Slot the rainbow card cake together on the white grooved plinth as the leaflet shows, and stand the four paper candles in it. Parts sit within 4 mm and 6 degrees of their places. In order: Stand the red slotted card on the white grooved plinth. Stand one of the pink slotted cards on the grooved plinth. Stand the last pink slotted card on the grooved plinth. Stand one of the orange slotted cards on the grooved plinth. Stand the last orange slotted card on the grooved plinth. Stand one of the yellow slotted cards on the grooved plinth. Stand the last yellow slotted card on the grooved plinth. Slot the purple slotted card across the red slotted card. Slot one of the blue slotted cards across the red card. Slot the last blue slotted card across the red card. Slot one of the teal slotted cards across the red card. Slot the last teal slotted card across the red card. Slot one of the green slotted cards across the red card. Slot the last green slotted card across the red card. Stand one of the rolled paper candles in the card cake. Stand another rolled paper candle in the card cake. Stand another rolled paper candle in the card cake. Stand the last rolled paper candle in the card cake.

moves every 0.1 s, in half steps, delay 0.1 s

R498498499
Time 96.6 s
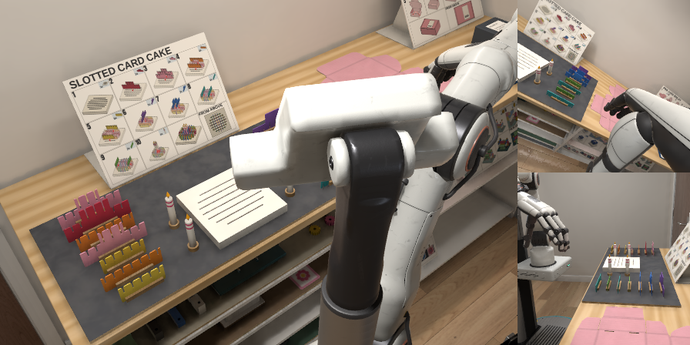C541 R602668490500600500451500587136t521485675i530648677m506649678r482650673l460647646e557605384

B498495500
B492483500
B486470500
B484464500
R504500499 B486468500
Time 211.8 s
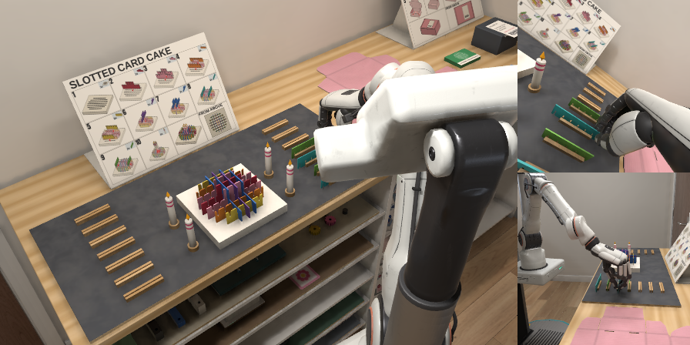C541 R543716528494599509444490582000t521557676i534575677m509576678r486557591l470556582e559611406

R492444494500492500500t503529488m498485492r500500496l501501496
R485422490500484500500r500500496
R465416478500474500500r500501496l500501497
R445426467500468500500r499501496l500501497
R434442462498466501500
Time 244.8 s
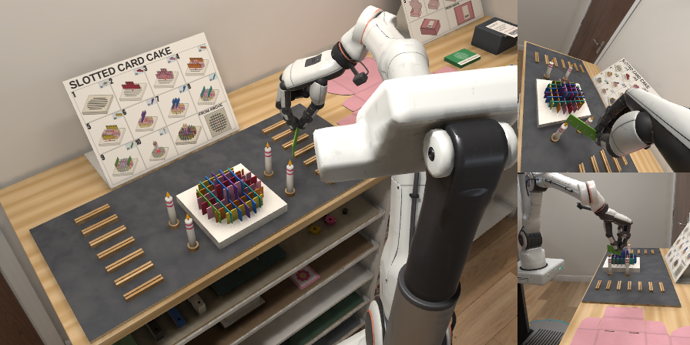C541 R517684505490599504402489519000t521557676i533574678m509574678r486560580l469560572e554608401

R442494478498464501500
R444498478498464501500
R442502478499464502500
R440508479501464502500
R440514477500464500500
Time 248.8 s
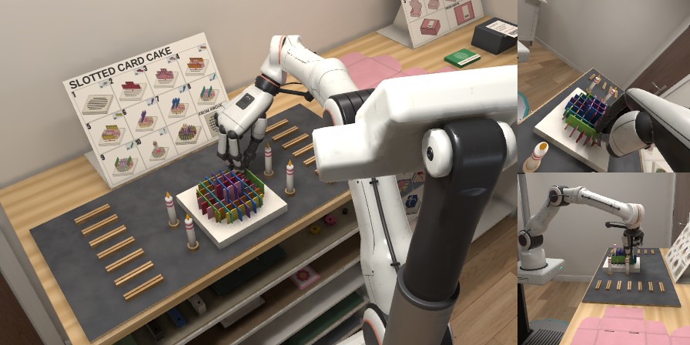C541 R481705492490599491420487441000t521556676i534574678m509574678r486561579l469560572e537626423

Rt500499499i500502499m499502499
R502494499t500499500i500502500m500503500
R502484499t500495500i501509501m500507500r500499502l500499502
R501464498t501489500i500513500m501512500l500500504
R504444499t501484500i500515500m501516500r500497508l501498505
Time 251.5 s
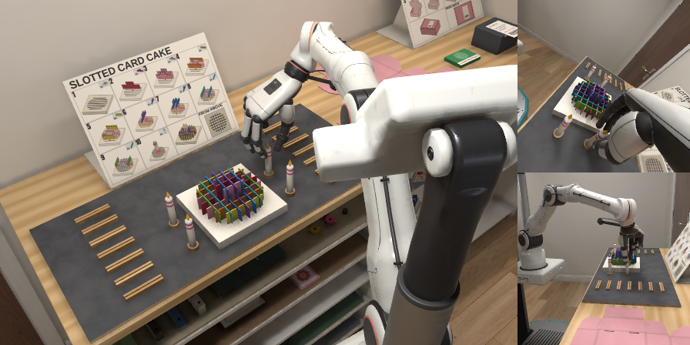C541 R499702503495600497411494456024t522543677i533587678m509589678r486557594l470556584e544625424

Rt500506500i500494500m500495500
Ri500494500m500495500
R499498498t500506500i500493500m500495500
Rt500506500i500493500m500494500
Rt500504499i500498499m500499499
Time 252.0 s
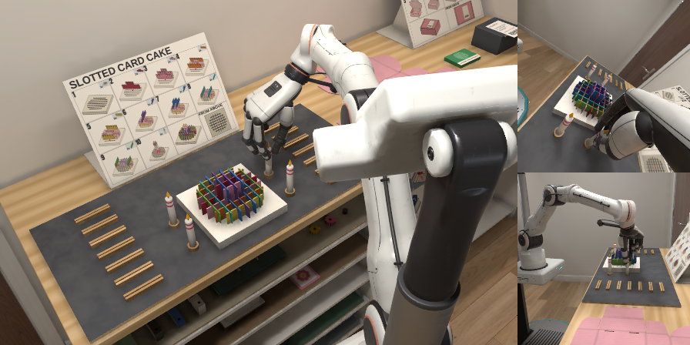C541 R499703503495600497411494456008t522550677i534577679m509582679r486557594l470556584e544625424

Rt500507497i499498498m500497498r500501497l500500498
R502498499t500511495i499498497m500495496r500500496l501500496
R501488498t500509497i499498499m500495498r500500496l501501496
R501472498i499497499m500494498r500500496l501501496
R498448494502498499500r500500496l501501496
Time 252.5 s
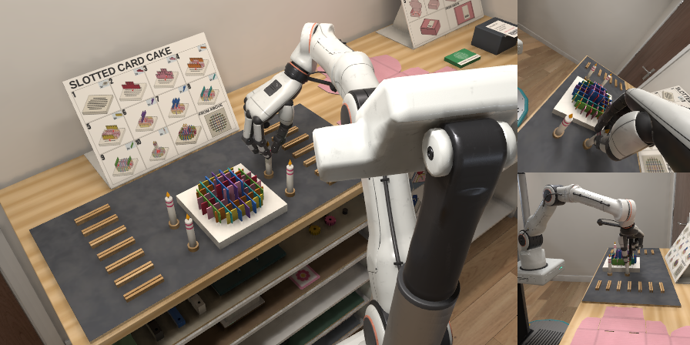C541 R499702503495600497411494456006t522552676i533577678m509582678r486557590l470556580e544625424

R493428489502496499500r500500496
R479418477500492500500t500509498r500501496l500501497
R465418464498490501500t500510497i499496499m499493497r499501496l500501497
R453428451498490501500t500512497i499495499r499501496l500501497
R445440443499488498500t500512496i499495498r499501497l500501497
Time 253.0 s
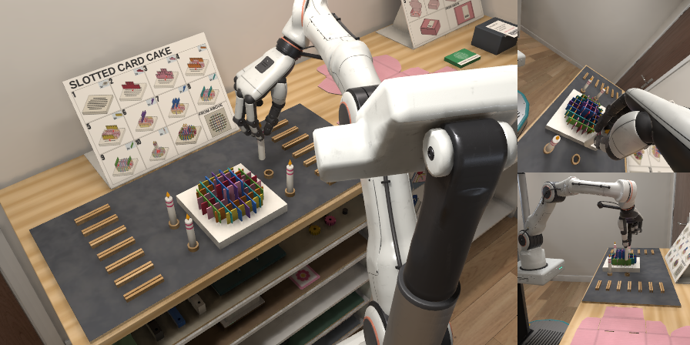C541 R493682498494600498414494450006t522552677i533576678m509582678r486558583l470558575e543621419

R439454436499488498500r500502497
R436466433498488501500m500492496l500501499
R444488439498490501500
R458510453498494501500t500510497i499497499m500493497r499502499
R476520471t500512497m499492497
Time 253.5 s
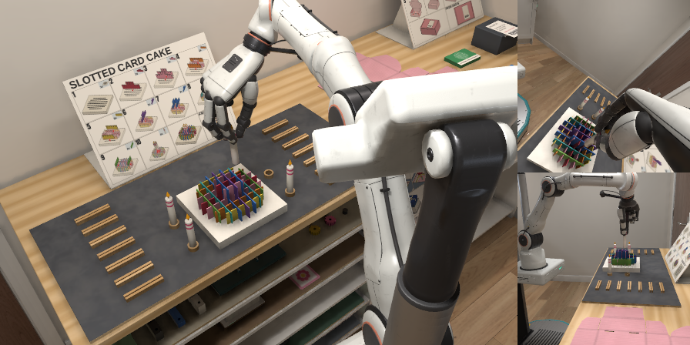C541 R478674481496600498419495442005t522552676i533575677m509581678r486560580l469559573e538615409

R493518489499498502500
R501512498
R502508499t500507497i500498499m500494497
hold
R501500498
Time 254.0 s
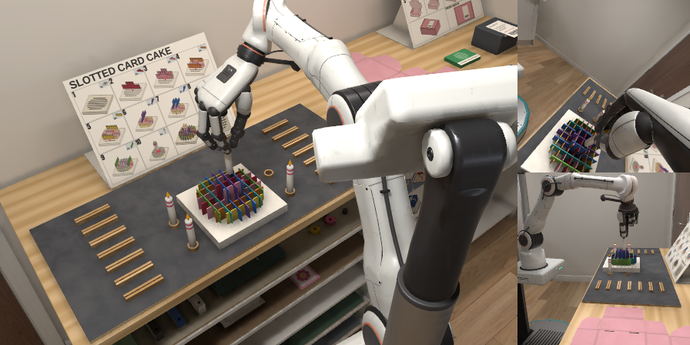C541 R475678479495600497420494441005t522552676i533576677m508581678r485561580l469559573e537614408

hold
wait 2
R503500497501500502500
R503504497
R503506495501500504500
R503508495501500504500
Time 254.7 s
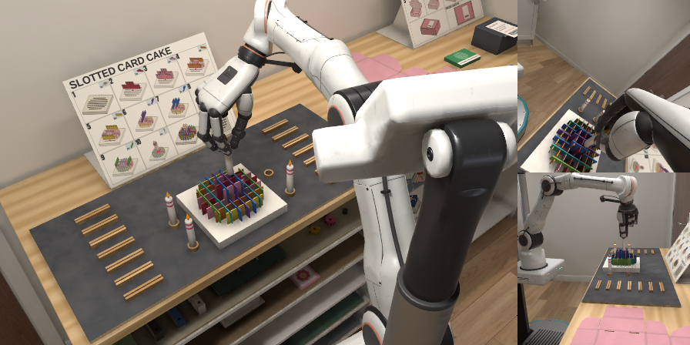C541 R475679479494600497420494441005t522552676i534576677m508581678r485561580l469559573e537613407

R503510497
R501510498
hold
hold
R502498499
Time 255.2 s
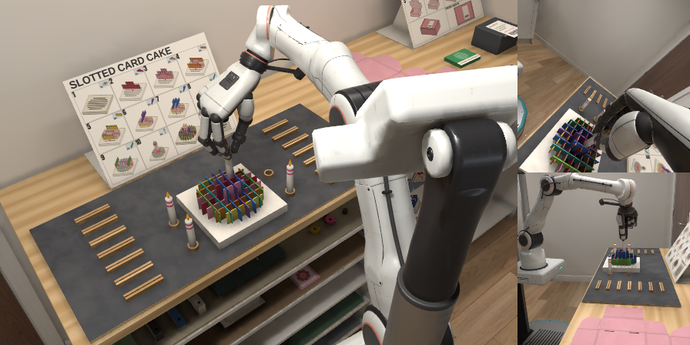C541 R475682478493600497420492441005t522552676i534576677m508581678r485561580l469559573e538613407

hold
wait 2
R501510498
R501524498
R502540499
R502550499
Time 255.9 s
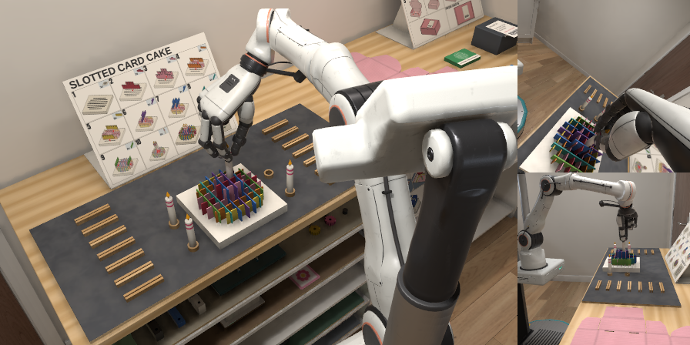C541 R475684478493600497420492441005t522552676i534576677m508581678r485561580l469559573e537613407

R502544499t499508498i500499500m500494497
R501534498t499509498m500493497
R501524498502500501500t499511497i499498499m500492496
R501520498i499497499
hold
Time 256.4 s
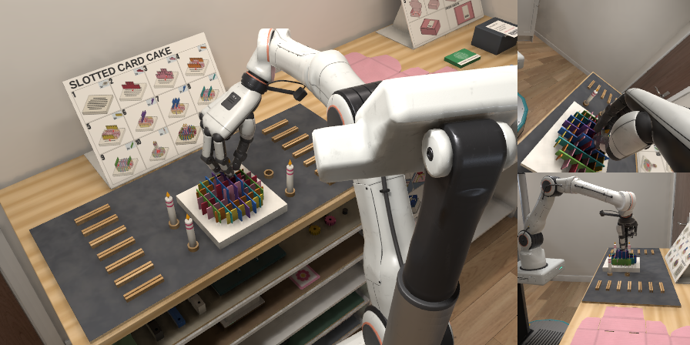C541 R475696478492600498420492441005t522552676i534576677m509581678r485561580l469559573e537614408

R502502499t499512496
hold
hold
R501500498t499506498i500499499m500495498
Rt500499500i500499500m500499500
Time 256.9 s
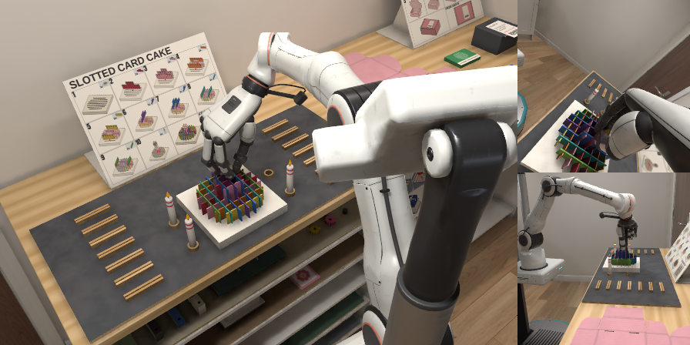C541 R475697479492600498420492441005t522552676i534576678m509581678r485561580l469559573e537614408

Rt500499500i500501500m500501500
Rt500499500i500502500m500502500
Rt500498500i500503500m500502500
R502496499t500497500i500503500m500503500
R502488499t500491500i501512501m500509500r500499502l501498503
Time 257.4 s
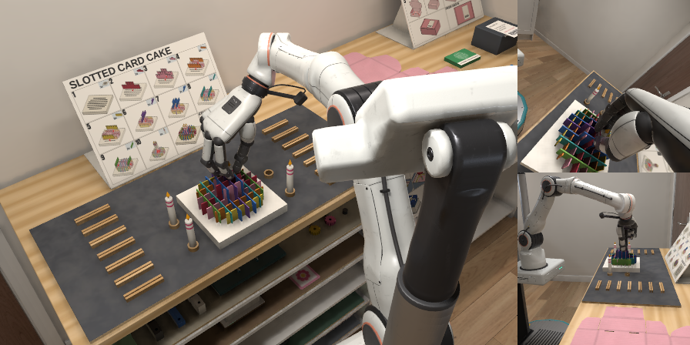C541 R475697478492600498420493441010t522550676i534578677m509584678r485561580l469559573e537614408

R504478499t500487500i500516500m500513500r500497509l501497505
R506460498500502500500i500516500r500499507l501497508
R513444501500504500500r500499504
R537438506499506498500r500500503l500500504
R565446509498508499500r500500503l500500502
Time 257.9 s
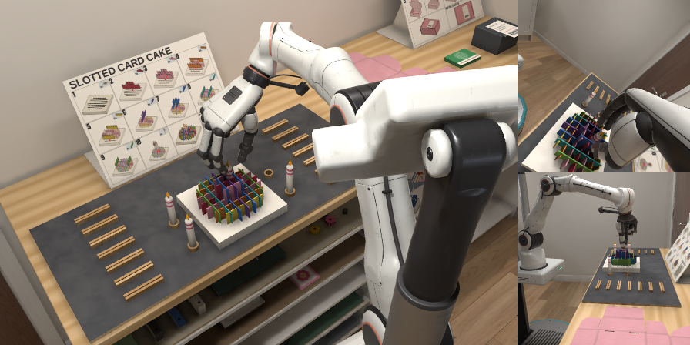C541 R477689479492600498419493442039t522536676i534596678m509597678r486559587l469556580e538613407

R585466514498510499500r500500503l501500503
R594486516498512499500r500500503
R594506516497512497500l501500502
R594520516499510496500r500499502
R578534512499508496500r500499502
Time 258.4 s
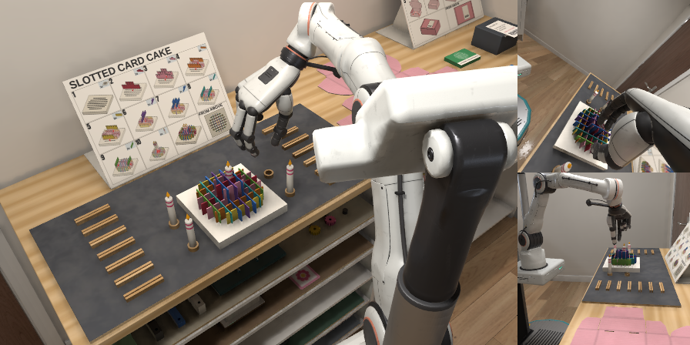C541 R499682483493600498414493450040t522536676i534597678m509597678r486558592l470556584e546610404

R562542508499508498500
R536538505
R515524500499502498500
R501512498
R501506498
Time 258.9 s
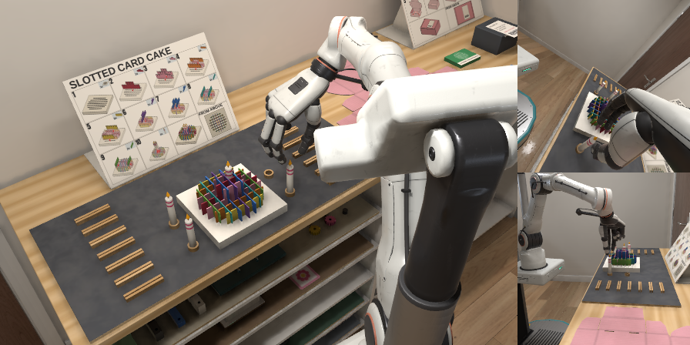C541 R512691486493600497411493455040t522536676i534597678m509597678r486557593l470556584e550611405

hold
R501500498
hold
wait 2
R499508498t500504500i500496500m500495500
R501522498
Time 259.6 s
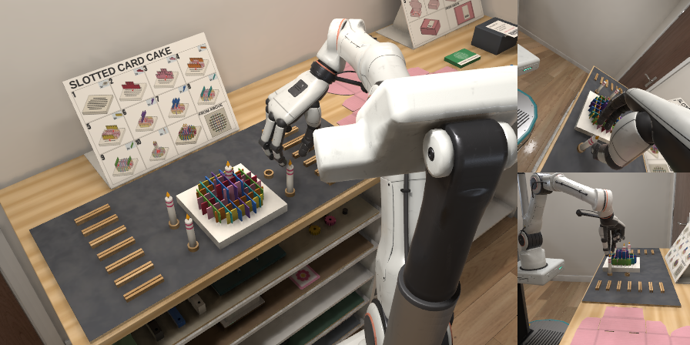C541 R512692485494600497411493455040t522536676i534597678m509597678r486557594l470556584e550611406

R501536498t500504500m500495500
R501544498t500503500i500496500m500495500
R499536498502500499500t499503500m500495500
R501526498t499503500i500496500m500495500
R501512498t500504500i500496500m500494500
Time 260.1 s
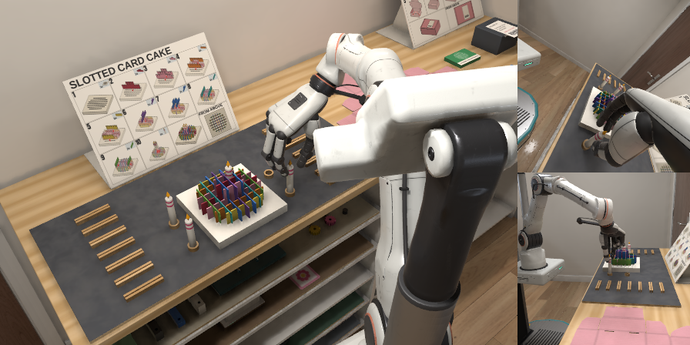C541 R512702486494600497411494455028t522541676i534591678m509589678r486557594l470556584e550612408

Rt500504500i500496500m500495500
Rt500504500i500496500m500494499
R501498498500500500500t500504500i500496500m500494499
Rt500504500i500496500m500495500
Rt500504500i500496500m500496500
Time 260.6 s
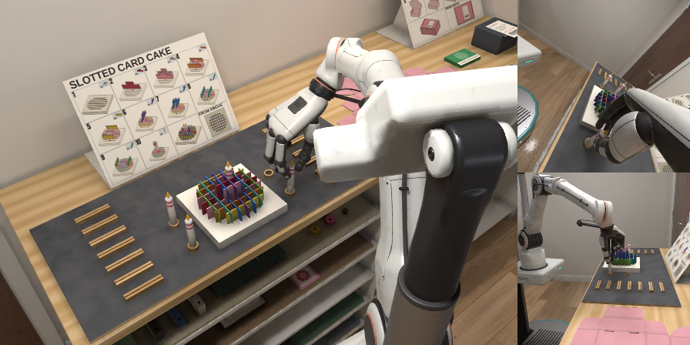C541 R512703485494600498411494455015t521547676i534585678m509581677r486557594l470556584e550612408

Rt500499500i500496500m500501500
R499496498i500496500
R499486498i500495500
R499468498i500495500
R495440495500496500500i499495500
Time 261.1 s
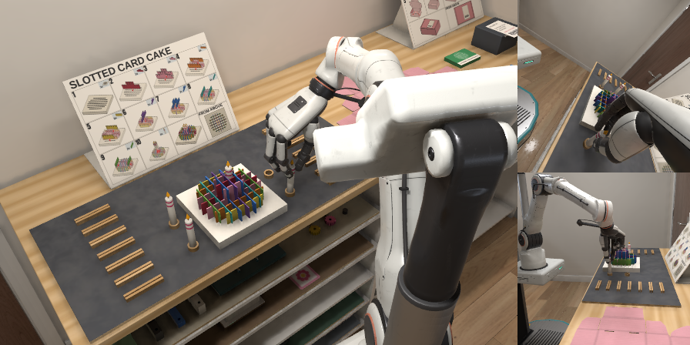C541 R512702485495600498411494455012t522547677i534579678m509580678r486557594l470556584e550612408

R488420493500492500500t500504500i499500500m500499500
R468410488500486500500t500509498i499498499m500496499r500500498l500500498
R452412482501482502500t501513497i499496498m500494498r500500496l501500496
R435418476501480502500t501512496i499494497m499494497r500500496
R426424473498480501500t501512497i499494498m499493497r500500496l501501496
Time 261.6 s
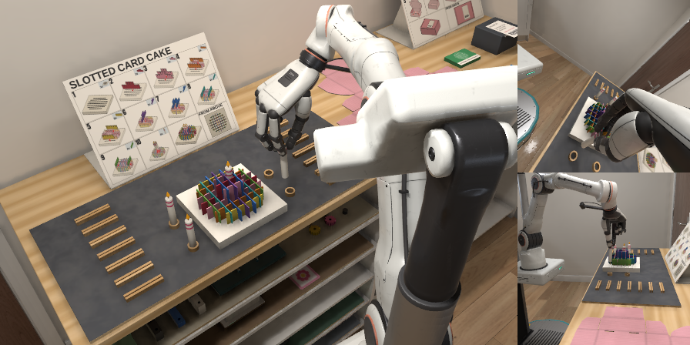C541 R506682483494600498416494447007t522549676i534576678m509580678r486557592l470556583e548610405

R417436471498480501500r500500496l501501496
R414448472499480502500m500493497r500501496
R420472472499484502500t500511497r500501496l500501497
R438498478501488502500r500501496l500501497
R462530483
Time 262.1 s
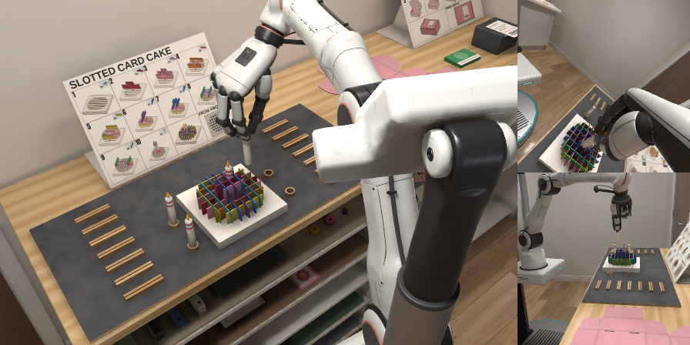C541 R484667476494600497426493433005t522550676i534574677m509579678r486558585l470557577e540612406

R485552492499498502500r500501496l500501497
R499548498499498502500
R502534499
R504516499r499502499l500501499
R504508499
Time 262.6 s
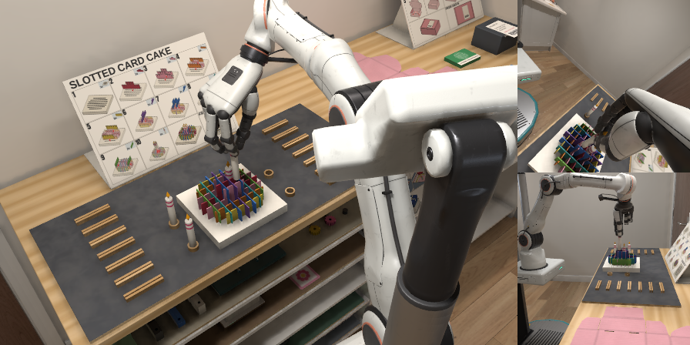C541 R479677474493600497429493430005t522550676i534574677m509579678r486559580l469559573e537613406

hold
hold
hold
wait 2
R501502498501500502500
R499502498
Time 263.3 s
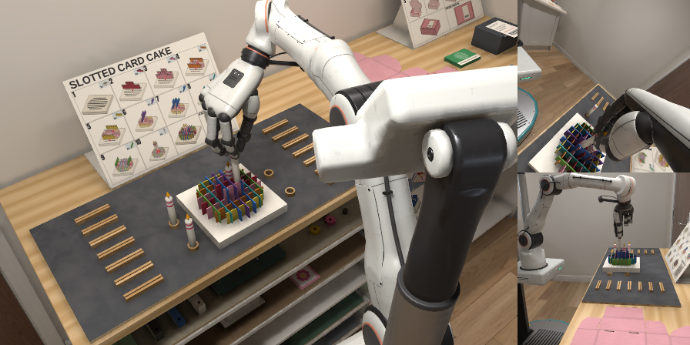C541 R479678474493600497429493430005t522550676i534574677m509579678r486560580l469560572e538612406

R499504498503502503500
R499508498504502505500
R501510498503500503500
R501514498503500503500
R501516498
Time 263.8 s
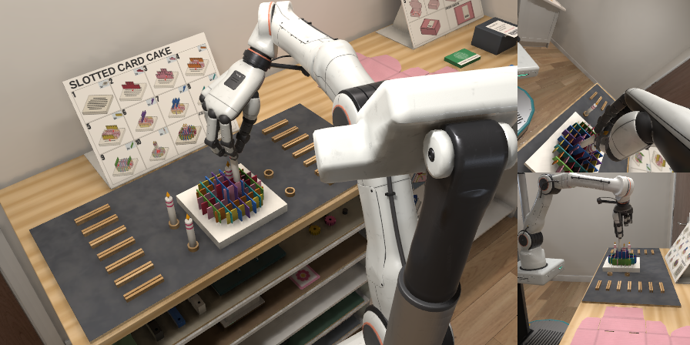C541 R478679474490599499429492430005t522551676i534574677m509579678r486560580l469560572e538611405

R504514499
R502510499
R501506498
hold
hold
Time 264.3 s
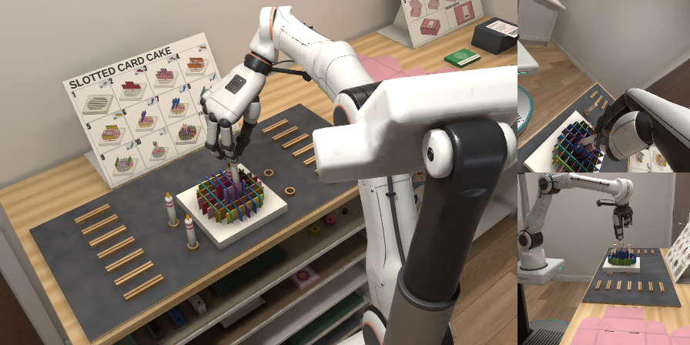C541 R478681474489599500429491430005t521551676i534573677m509579678r486560580l469560572e539611404

R501494498
R501486498
R503486497502500501500
R505492496505500505500i499497499m500492497r500501499
R505496495508500506500
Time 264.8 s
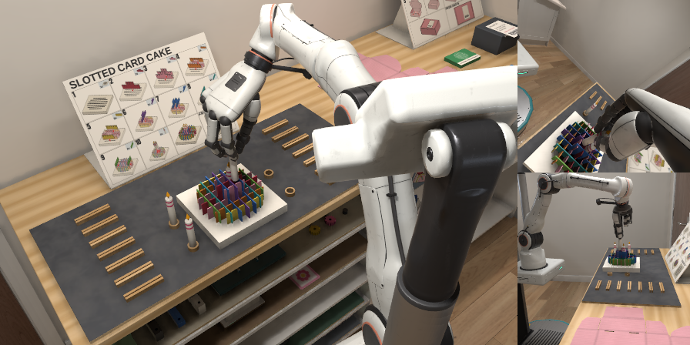C541 R478679474488599501429492430005t521550676i534574677m509579678r486560580l469560572e539611403

R503498495507500504500
R503498497505500503500
R503498497503500503500
R503498497503500503500
hold
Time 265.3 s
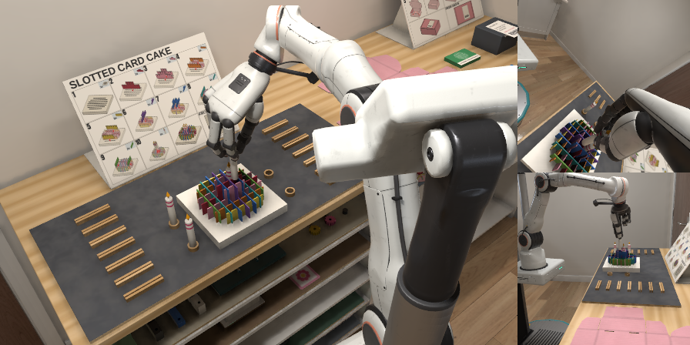C541 R479679474484599505429493430005t522550676i534574677m509579678r486561579l469560572e541608400

hold
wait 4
R499500498
R500502500499500498500
R500506500
R499510498
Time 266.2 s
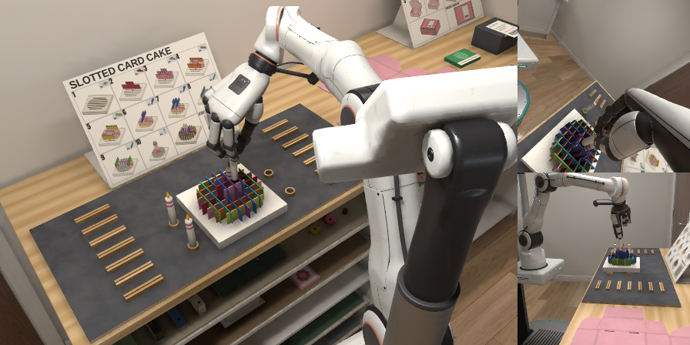C541 R479680474485599506429493430005t522550676i534574677m509579678r486561579l469560572e541608400

R499510498
R501508498
hold
R502506499
hold
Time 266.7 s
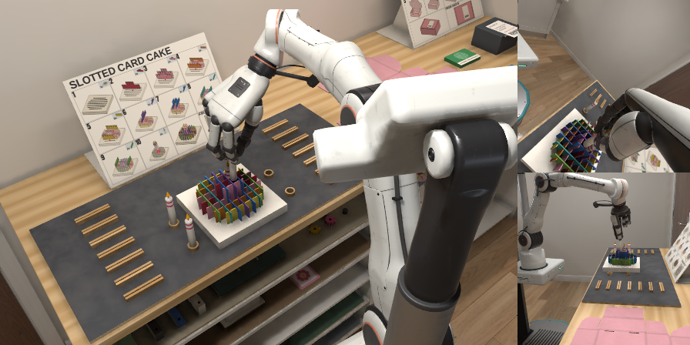C541 R478681474484599506429493430005t522550676i534574677m509579678r486561579l469560572e541608400

hold
R502498499i499498499m499492496
R502490499
R502486499498500499500
R502488499495500497500
R502494501493500496500
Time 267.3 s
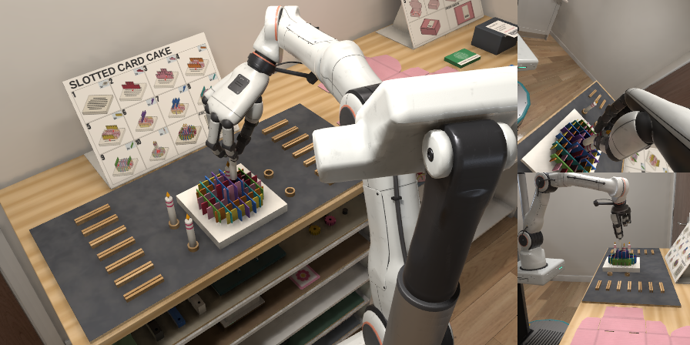C541 R479679474485599505429493430005t522550676i533574677m508579678r486561579l469560572e540609400

R501496502493500496500
R502498499495500497500
R501498498496500499500
hold
R502500499498500499500t499511496m500492496
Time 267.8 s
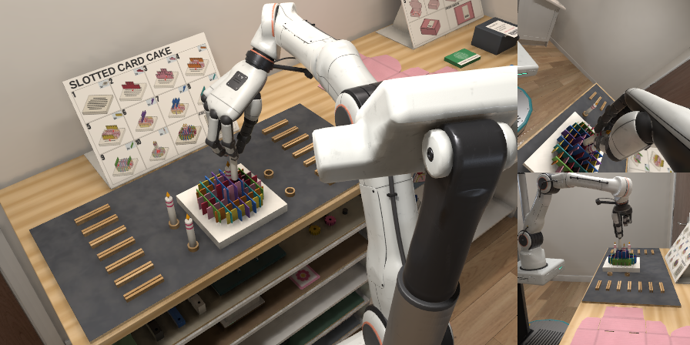C541 R479679474488599499429491430005t522550676i533574677m508579678r486561579l469560572e539611403

hold
hold
hold
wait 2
R501498498502500499500
R499500498502500501500
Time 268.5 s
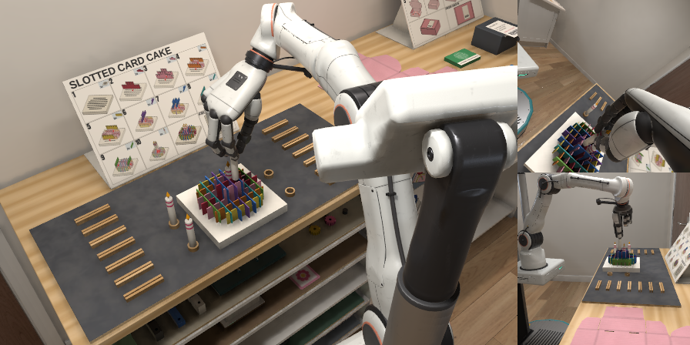C541 R479679474488599499429491430005t522550676i533574677m509579677r486561579l469560572e539611404

R499502498504500501500
R499504498504500501500
R499506496504500501500
R501508498504500501500
R501508498
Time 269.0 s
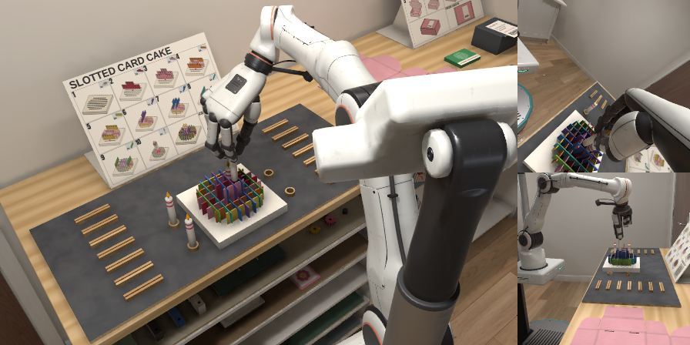C541 R478681474488599502429493430005t522550676i533574677m509579677r486561579l469560572e539610402

R502508499
hold
hold
R503498497
hold
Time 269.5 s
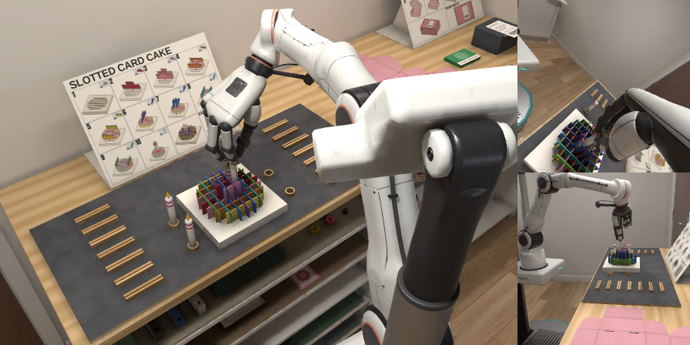C541 R478682474488599503429493430005t522550676i533574677m509579677r486561579l469560572e539610402

R501500498
R499510498
R501524498
R501540498
R501548498
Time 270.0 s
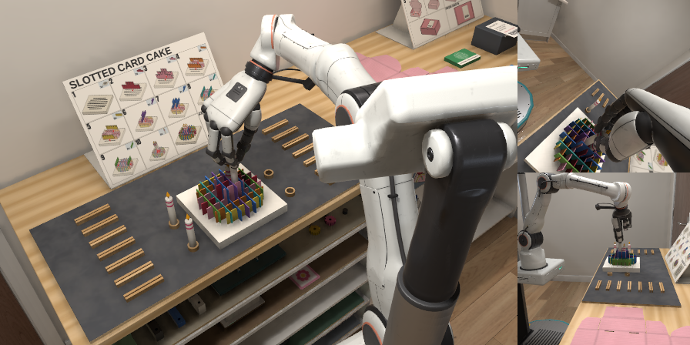C541 R478686474488599503429493430005t522550676i533574677m509579677r486561579l469560572e539610402

R501544498
R501534498
R502524499
R503520497
hold
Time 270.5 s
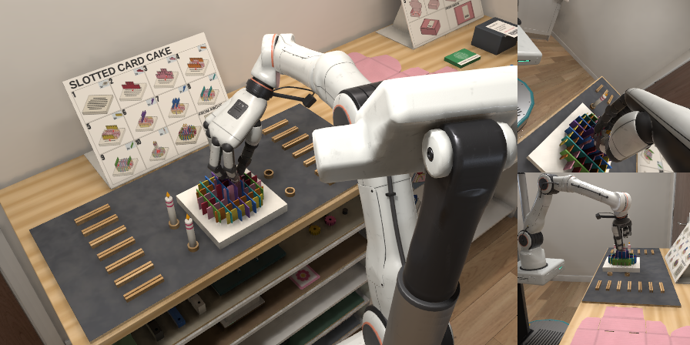C541 R478697474488599503429493430005t522550676i533574677m509579677r486561579l469560572e539611404

R501500498
hold
Rt498511497i500499500
Rt498508498m500494497
R502500499t500503499m500498499
Rt500499500i500501500m500501500
